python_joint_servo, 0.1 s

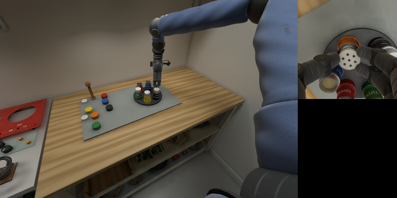R joints 121 37 -126 93 -72 23 -18, 834 -309 976, 0 1 -100, -94 34 0, 25, tips 0 -23 176, 15 24 177, -15 24 177. Torso joints 607. Base. Camera 138 -32 1433, 73 -23 -64, -30 -95 0
arm.servo_j([2.115, 0.645, -2.207, 1.625, -1.257, 0.409, -0.320])
arm.gripper.move(0.025)
arm.move_thumb(0.000, -0.023, 0.176)
arm.move_index(0.015, 0.024, 0.177)
arm.move_middle(-0.015, 0.024, 0.177)
torso.move(0.607)
base.move(0.000, 0.000, 0.000)

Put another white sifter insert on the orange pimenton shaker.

arm.servo_j([2.105, 0.646, -2.208, 1.627, -1.248, 0.400, -0.317])
arm.gripper.move(0.010)
arm.move_thumb(0.000, 0.000, 0.166)
arm.move_index(0.015, 0.006, 0.172)
arm.move_middle(-0.015, 0.006, 0.171)
